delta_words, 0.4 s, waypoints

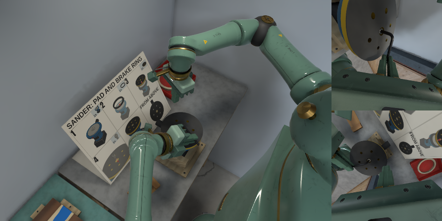R 71 675 546, 0 100 0, -54 0 84, 0. L 131 733 425, 76 49 44, 41 -87 25, 5. Base. Camera 1810, 5 81 59, 100 -6 0

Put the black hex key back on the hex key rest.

R right 0 ccw 1 L up 8 tipaway 0 close 5 B500500500
